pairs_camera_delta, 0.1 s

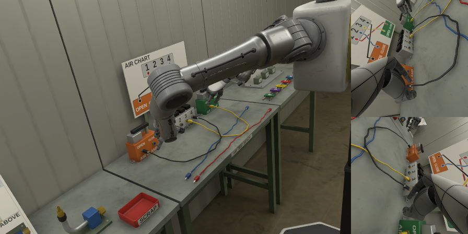R 222 -87 1654, -6 71 70, -89 28 -36, 13, tips 15 30 134, 16 72 136, 7 47 80, -11 44 71. L -72 125 1279, -27 85 45, -12 44 -89, 14, tips 15 -29 135, 16 -72 135, 7 -47 80, -11 -43 71. Base. Camera 720, -16 -91 -39

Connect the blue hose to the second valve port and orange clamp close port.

R: position x=+51 y=-20 z=+18 rotation rx=+2.1 ry=+10.0 rz=+4.7 grip=+1 thumb thumb_x=+0 thumb_y=-1 thumb_z=+0 index index_x=+0 index_y=+0 index_z=+0 middle middle_x=+0 middle_y=+0 middle_z=-1 ring ring_x=+0 ring_y=+0 ring_z=-1 | L: position x=+23 y=+4 z=-21 rotation rx=-1.7 ry=-9.5 rz=-4.2 grip=-1 thumb thumb_x=+0 thumb_y=+0 thumb_z=+0 index index_x=+0 index_y=+0 index_z=+0 middle middle_x=+0 middle_y=+0 middle_z=+0 ring ring_x=+0 ring_y=+0 ring_z=+0 | base forward=+0 left=+0 turn_left=+0.0
